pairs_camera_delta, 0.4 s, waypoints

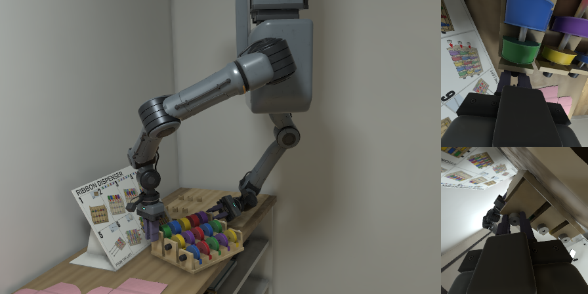R -34 263 1706, -70 16 -69, 48 82 -30, 24. L -235 306 1506, 3 98 20, 71 12 -70, 19. Base. Camera 677, -3 -98 -20

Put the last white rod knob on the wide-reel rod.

R: position x=-3 y=+1 z=-2 grip=-24 | L: grip=-19 | base forward=+0 left=+0 turn_left=+0.0
